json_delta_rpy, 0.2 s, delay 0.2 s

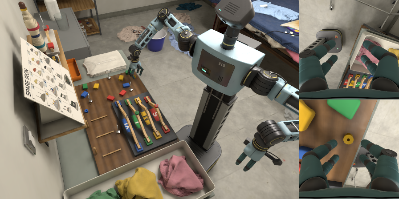R 194 -567 59, 0 0 -100, -100 4 0, 47, tips 19 -31 131, 19 32 131, -19 31 131, -19 -31 131. L 359 378 292, 0 0 -100, 100 0 0, 54, tips 18 35 131, 19 -35 131, -19 -34 131, -19 35 131. Base. Camera 922 362 1091, -46 -48 -75, -74 68 2

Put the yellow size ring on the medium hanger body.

{"right": {"position": {"x": 0.3, "y": 0.5, "z": -0.1}}, "left": {"grip": 0.49}}
